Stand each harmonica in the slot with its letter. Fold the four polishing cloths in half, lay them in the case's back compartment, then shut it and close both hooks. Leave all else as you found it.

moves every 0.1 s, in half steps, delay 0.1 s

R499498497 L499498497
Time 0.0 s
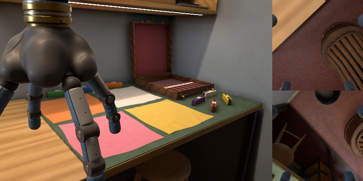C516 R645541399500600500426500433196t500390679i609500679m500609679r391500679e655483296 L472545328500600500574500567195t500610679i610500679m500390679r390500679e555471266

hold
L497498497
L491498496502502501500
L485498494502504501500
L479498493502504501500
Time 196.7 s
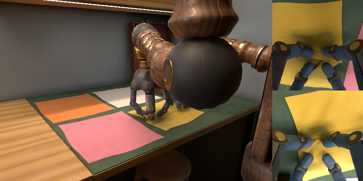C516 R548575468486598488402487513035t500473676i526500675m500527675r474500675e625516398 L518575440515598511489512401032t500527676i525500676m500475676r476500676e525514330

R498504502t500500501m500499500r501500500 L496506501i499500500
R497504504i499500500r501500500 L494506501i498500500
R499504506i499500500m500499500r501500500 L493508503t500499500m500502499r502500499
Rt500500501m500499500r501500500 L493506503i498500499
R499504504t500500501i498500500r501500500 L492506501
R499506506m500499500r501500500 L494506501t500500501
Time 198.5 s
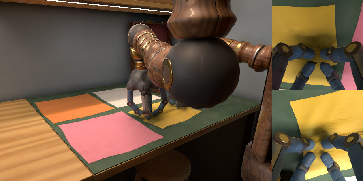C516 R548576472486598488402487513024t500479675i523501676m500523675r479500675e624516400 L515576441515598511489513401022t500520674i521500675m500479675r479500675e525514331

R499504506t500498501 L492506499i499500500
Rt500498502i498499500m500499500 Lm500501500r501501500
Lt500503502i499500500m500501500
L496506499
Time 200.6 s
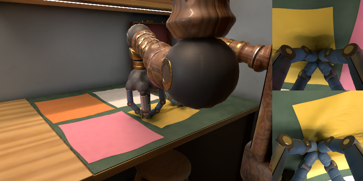C516 R548576473485598488402487513010t500484674i513500673m500514673r487500673e623516400 L514576441515598511489513402011t500516674i514500673m500486673r486500673e525514331

R498502498i499500500 L500504500r502500500
Ri498500500m500498500 Lt500499501
Rr502500500 Lm500502500
Li498500499
Rt500501500m500498499r502500499 L500504500t500499500i497500499m500503499r503501499
Ri498500499r502500499
Lt500498500m500503499
Rr502500499
Rt500501500
Rm500498499 L500504500i496499498m501504498r504501498
Lt500498499
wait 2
Rt500502499i496500498m500495498r504500498 L500502500t500496499i494499497m501506497r506501497
R500498500t500504498i493500496m500493496r507500496 L500500500t500494497i491499495m501509495r509501495
R500492498t500505498m500493496r507500496 L500494500
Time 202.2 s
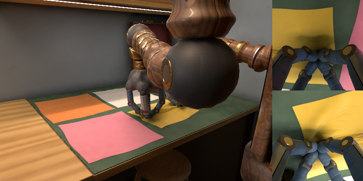C516 R548576473485598488402487513007t500486674i511500673m500513673r489500673e624516400 L514576441515598511489513401008t500515675i513501674m499487674r487499674e525514331

R500486498t500503499i496500498m500496498r504501498 L500488498t500494497i490499495m501509495r509501495
R500484498t500498501i501500501m500501501r499501501 L500484498i491498495
R500482498t500498502i502500502m500502502r498500502 L500482498t500498499i496498498m501503498r504501498
R500480498t500501500i499500500m500499500r501500500 L500482498t500501501i501498501m501499501r500501501
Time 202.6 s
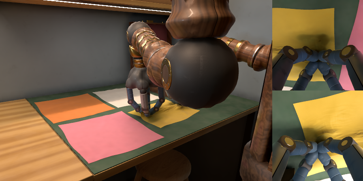C516 R548574473485598488402487513006t500487675i511500673m500512673r489500673e624516400 L514574441515598512489514402006t500514675i512502674m499488674r488499674e525514331

R500484498t500498504i504500505m500504505r496500505 L500484498
Rt500499503m500503504
Rt500501502i502500503m500501503r499500503 Lt500499500i499499500m501502500
Rt500504501i497500501m500497501r504500501 L500498498r502501499
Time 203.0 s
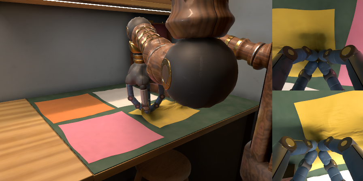C516 R548571473485598488402487513013t500484678i515500678m500516678r485500678e623516400 L514571441515598512489514402009t500515676i513501675m500486675r487499675e525514331

Rt500505500i495500500m500496500r505500500 L500498498i498499499
Rt500505500i495500500m500495500r505500500 Lt500498499
Rt500502500i499500500m500499500r501500500 Li497499499r503501499
R500498498t500494499i505500499m500504499r494500499 Lm500502499
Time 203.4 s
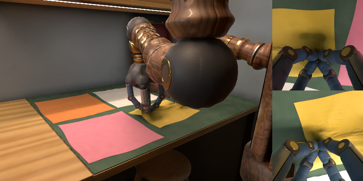C516 R548571473485598488402487513006t500488680i513500680m500513680r488500680e623516400 L514571441515598512489513402009t500515676i513501676m500487676r487499675e525514331

Rt500498499i500500499m500499499r500500499
R498498498t500496499i503500500m500503500r496500499
R499498496502500498500t500499500i501500500m500501500r498500500 Lm500503499
R497500495t500493500i507500500m500507500r493500500
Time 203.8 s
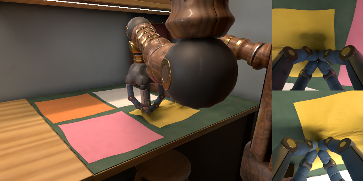C516 R548571472485598489402487513011t500484679i515500679m500515679r485500679e623516401 L514571441515598512489513402009t500515676i513501676m500487676r487499676e525514331

R497500495t500498500i502500500m500502500r498500500
R497498495500500498500t500495500i506500500m500506500r494500500
R497498495t500499500i502500500m500502500r498500500
R496498497502500498500t500494500i507500500m500507500r493500500
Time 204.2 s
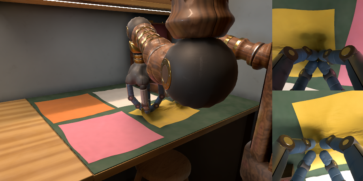C516 R547571472487599489402488513021t500479679i520500679m500520678r480500679e623516401 L514571441515598512489513402008t500515676i513501676m500487676r487499676e525514331

R497500495t500498500i502500500m500502500r498500500
R497500495t500494500i506500500m500506500r494500500
R497498495502500498500t500498500i502500500m500502500r498500500
R497498495t500494500i507500500m500507500r493500500
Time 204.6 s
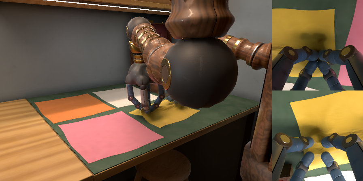C516 R546571471487599490401489513031t500474679i525500678m500525678r475500678e623516401 L514571441515598512489513402008t500515676i513501676m500487676r487499676e525514331

Rt500498500i502500500m500502500r498500500
R498500498500500498500t500494500i507500500m500507500r493500500
R496498497t500498500i502500500m500502500r498500500
R497498495502500498500t500494500i507500500m500507500r493500500
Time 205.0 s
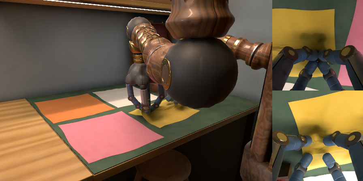C516 R545571471489599491401490513041t500469679i530500678m500530678r470500678e623516401 L514571441515598512489513402008t500515676i513501676m500487676r487499676e525514331

Rt500498500i502500500m500502500r498500500
R497498495t500494500i507500500m500507500r493500500
R497498495500500498500t500498500i502500500m500502500r498500500
R497500495502500498500t500494500i507500500m500507500r493500500
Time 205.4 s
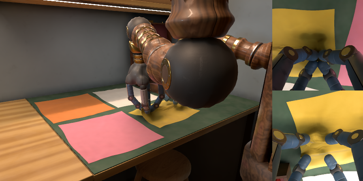C516 R545570470490599492401491513052t500464679i535500678m500535678r465500678e623516401 L514571441515598512489513402008t500515676i513501676m500487676r487499676e525514331

R497500495502500498500t500498500i502500500m500502500r498500500
R497498495t500494500i507500500m500507500r493500500
R497498495t500492500i508500500m500508500r492500500
R499498496500500498500
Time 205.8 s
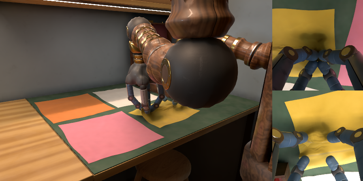C516 R544571470491599493401492513062t500459679i541500678m500541678r459500678e622516401 L514571441515598512489513402008t500515676i513501676m500487676r487499676e525514331

hold
hold
R500500498
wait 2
R502500498502500502500
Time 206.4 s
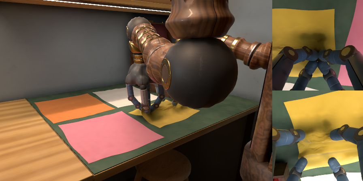C516 R543571470492599493401493513074t500453679i546500678m500546678r453500678e622516401 L514571441515598512489513402008t500515676i513501676m500487676r487499676e525514331

R503500496506500503500t500502500i498500500m500499500r502500500
R505504495509500505500t500503499i496500499m500496499r504500499
R507506493511500510500t500502500i499500500m500499500r501500500
R509506491513500510500
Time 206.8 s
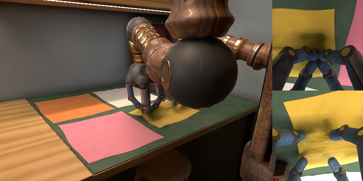C516 R544571469489599497401490512071t500455679i545500678m500545678r455500678e624516399 L514571441515598512489513402008t500515676i513501676m500487676r487499676e525514331

R507506491515500510500t500504499i495500499m500495499r506500499
R505504493511500508500t500501501i499500501m500500501r501500501
R505502497t500502500i497500500m500498500r503500500
R502500498t500507498i491500497m500491497r509500497
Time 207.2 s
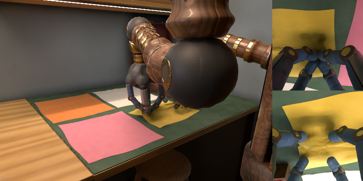C516 R545573468483598505402482511065t500458678i542500678m500542678r458500678e630515391 L514571441515598512489513402008t500515676i513501676m500487676r487499676e525514331

R500500498502500500500t500501500i500500501m500499500r500500501
Rt500498501i503500501r497500501
Ri505500502
Rm500502501
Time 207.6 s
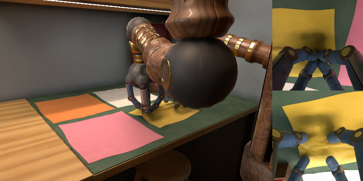C516 R545573468482598507402482511061t500459678i540500678m500540678r460500678e631515390 L514571441515598512489513402008t500515676i513501676m500487676r487499676e525514331

hold
hold
R500502500
hold
hold
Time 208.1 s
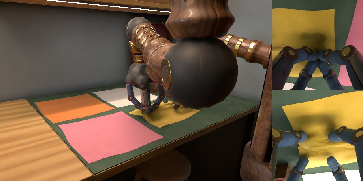C516 R545573468482598507402482511065t500458679i542500679m500542679r457500679e631515390 L514571441515598512489513402008t500515676i513501676m500487676r487499676e525514331

R500500498
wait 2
R500500498
R503502496
R503502494
R503502492
R506500489t500499500
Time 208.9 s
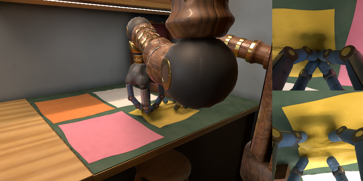C516 R545574468482598507402482511064t500458679i542500679m500542679r457500679e631515390 L514571441515598512489513402008t500515676i513501676m500487676r487499676e525514331

R508502485
R509502483
R509502481t500497501
R509504479
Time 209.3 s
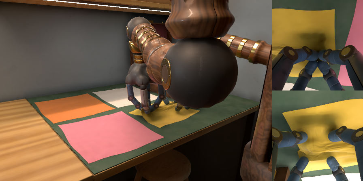C516 R547574465482598507402482511063t500459678i542500679m500542679r457500679e633514388 L514571441515598512489513402008t500515676i513501676m500487676r487499676e525514331

R512504477
R512504476
R512504476t500495502
R512506476t500494502
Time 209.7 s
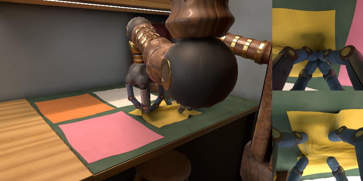C516 R549574461482598507402482511062t500460678i542500679m500542679r457500679e636514384 L514571441515598512489513402008t500515676i513501676m500487676r487499676e525514331

R512506476t500493502
R512506476t500492503
R512506477t500491503
R509506479
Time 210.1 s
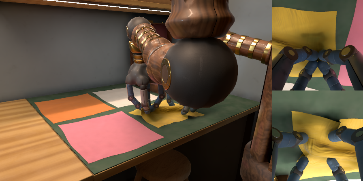C516 R551574457483598507402482510061t500461677i542500679m500542679r457500679e639512381 L514571441515598512489513402008t500515676i513501676m500487676r487499676e525514331

R509506481t500489504
R507506483t500489504
R506506487t500488504
Rt500488504
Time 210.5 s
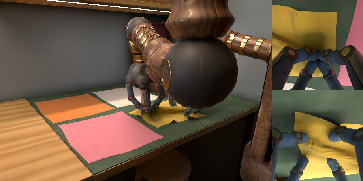C516 R552574454483598507402482510062t500460678i542500679m500542679r457500679e641512379 L514571441515598512489513402008t500515676i513501676m500487676r487499676e525514331

Rt500488504
R503508492t500487504
hold
Rt500486504
hold
Rt500485504
R505506495
R505504495t500485504
R505498497t500485504
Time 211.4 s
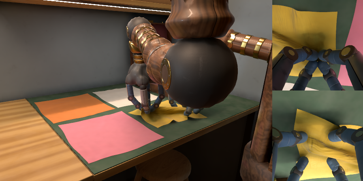C516 R552574453483598507402482510064t500459678i542500679m500542679r457500679e641512378 L514571441515598512489513402008t500515676i513501676m500487676r487499676e525514331

R502494498498502502500
R499494504496502499500
R494494513494500497500t500494501
R489494521491500495500t500499500
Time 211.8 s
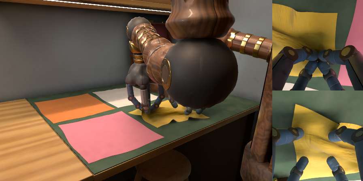C516 R553573453483598505402483512075t500448681i542500679m500542679r457500679e640512379 L514571441515598512489513402008t500515676i513501676m500487676r487499676e525515331

R486498526487500492500t500506499
R486500528487500492500t500510498
R486498524489500492500t500510498
R491498517493500495500t500506498
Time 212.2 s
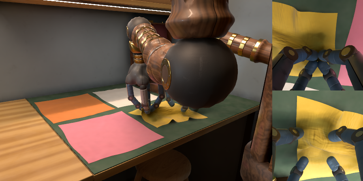C516 R550572459488599497401489513072t500451681i542500679m500542679r457500679e632515389 L514571441515598512489513402008t500515676i513501676m500487676r487499676e525515332

R497500508494500497500
R500500502
hold
hold
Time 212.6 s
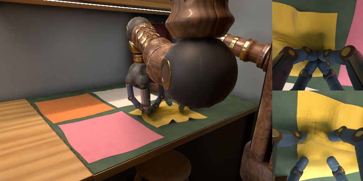C516 R549572461491599492401492513066t500457679i542500679m500542679r457500679e628515394 L514571441515598512489513402008t500515676i513501676m500487676r487499676e525514331

hold
R498500498502502500500
R496504497502504500500
R496506497500506500500
R496506497500508500500
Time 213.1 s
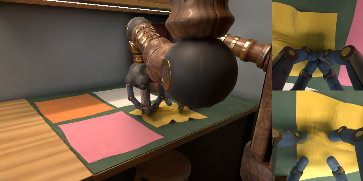C516 R548573461491599493401492515065t500457679i542500679m500542679r457500679e628515393 L514571441515598512489513402008t500515676i513501676m500487676r487499676e525514331

R494504497502506500500
R496502497502504498500
R498502498
hold
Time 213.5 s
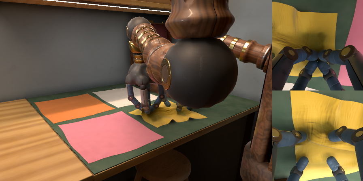C516 R547574461491599494402492519066t500457679i542500679m500542679r457500679e628515393 L514571441515598512489513402008t500515676i513501676m500487676r487499676e525514331

hold
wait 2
R500502498
R500504498
R500504498
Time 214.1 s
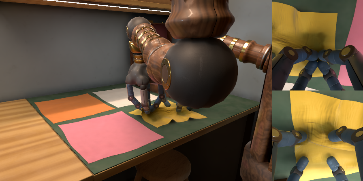C516 R547574461491599495402493519066t500457679i542500679m500542679r457500679e628515394 L514571441515598512489513402008t500515676i513501676m500487676r487499676e525514331

R500504498
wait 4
Rt500500501
hold
hold
hold
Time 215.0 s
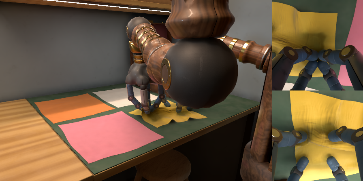C516 R547575461492600495402494519065t500458679i542500679m500542679r457500679e628515394 L514571441515598512489513402008t500515676i513501676m500487676r487499676e525514331

R500504500t500501500i498500500m500499500r501500500
R500506502t500505498i493500498m500494498r506500498
R502506502t500508497i489500496m500489496r511500496
R501504504
R499502504t500505499i494500498m500494498
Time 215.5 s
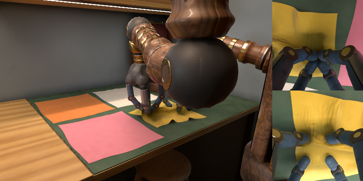C516 R547575461492600494402494519053t500463677i534500676m500535676r465500676e628515394 L514571441515598512489513402008t500515676i513501676m500487676r487499676e525514331

R499502504t500503500r503500500
R502502502i498500500m500498500
R502502502t500502500i498500500m500498500r502500500
R502502502t500502500i497500500m500498500r502500500
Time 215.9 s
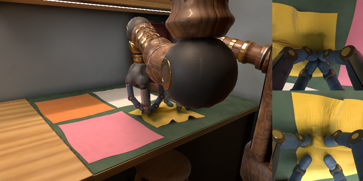C516 R547575462492600494402493519044t500467676i530500675m500531675r469500675e627515394 L514571441515598512489513402008t500515676i513501676m500487676r487499676e525514331

R501504504t500502500m500498500r502500500
R501504504t500502500i498500500m500498500r502500500
R501502504t500502500i498500500m500498500r502500500
R501502504t500502500m500498500r502500500
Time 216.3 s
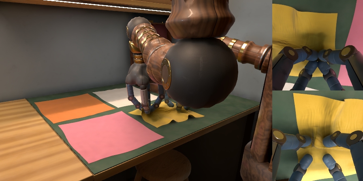C516 R547576463492600494402493519040t500469676i528500675m500528675r471500675e627515395 L514571441515598512489513402008t500515676i513501676m500487676r487499676e525514331

R501504504t500502500i498500500m500498500r502500500
Rm500498500
R502504502t500501501i498500500m500498500r502500500
R501502504t500501501
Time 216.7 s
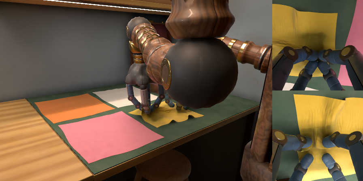C516 R548576464492600494402493519035t500472675i526500675m500526675r473500675e627515395 L514571441515598512489514402008t500515676i513501676m500487676r487499676e525514331

R501502506t500501501i498500500m500498500r502500500
R501504504t500502500i497500499m500498500r502500499
R501504504m500498500r502500499
Rt500502500r502500499
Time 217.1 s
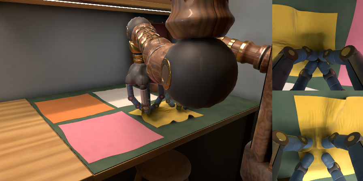C516 R548576465492600494402493519031t500474676i523500675m500524675r475500675e626515395 L514571441515598512489513402008t500515676i513501676m500487676r487499676e525514331

Rm500498500
Ri499500500
Ri498500500r502500500
Rt500501500
R500502500500500500500t500503500i496500499m500497499r504500500
R500502500496500499500m500496498r504500499
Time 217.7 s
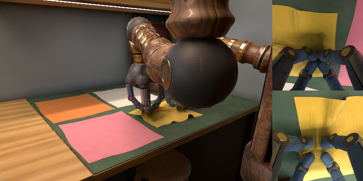C516 R548576465492600494402493519027t500475675i521500675m500522675r478500674e626515396 L514571441515598512489513402008t500515676i513501676m500487676r487499676e525514331

R500502502492500497500t500503499i496500498m500496498
R498502502493500495500t500504499i497500499m500497499r503500499
R498502500i497500499
R500502498498500500500m500498500
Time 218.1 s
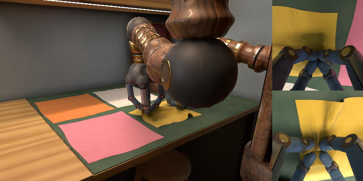C516 R548576466495599490402497520019t500479675i517500673m500518673r482500673e624516399 L514571441515598512489513402008t500515676i513501676m500487676r487499676e525515331

R505502497t500502500i498500500m500498500r502500500
hold
R504500499i498500500m500498500
R504500499t500501501r502499500
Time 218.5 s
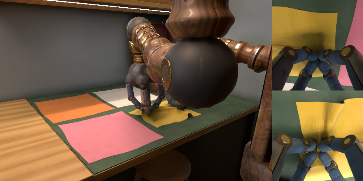C516 R548576465495599489402498520015t500482674i515500673m500516673r484501673e624516399 L514571441515598512489513402008t500515676i513501676m500487676r487499676e525514331

R504502499t500501500i498500499m500498499
R504502499t500501500r502500499
Rt500501500i498500499m500498499r502500499
R504502499i498500500
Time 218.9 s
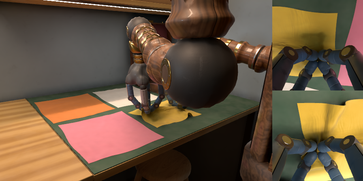C516 R549576465495599489402498520011t500484674i514500673m500514673r486500673e624516399 L514571441515598512489513402008t500515676i513501676m500487676r487499676e525514331

Rm500499500
R504504501
Rm500498500
R504502501r501499500
hold
Rt500500501i498500499r502499500
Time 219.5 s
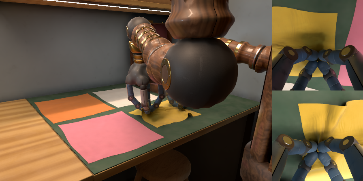C516 R549577465495599489402497520009t500485673i513500673m500514674r486501673e624516398 L514571441515598512489513402008t500515676i513501676m500487676r487499676e525514331

R504502499m500498499
hold
Rt500500501i497500499m500497499
Rr502499499
hold
Ri497500499m500496498r503499499
Rt500501500
R502502500
Ri496500498
Rr503498499
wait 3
Rm501496498
R502500498
hold
R502498498
hold
R502498498r504499498
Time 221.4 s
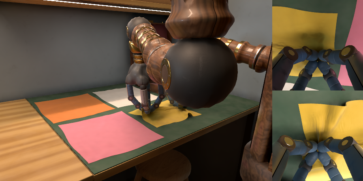C516 R549576466495599489402497520008t500486675i512500674m499513674r487501674e624516398 L514571441515598512489513402008t500515676i513501676m500487676r487499676e525515331

R502496500t500501500i498500499m501498499r502499499
Rt500498502i502500502m501502502r498499502
Rt500497502i503500502m500503502r496499502
Ri502500502m500502502r497499502
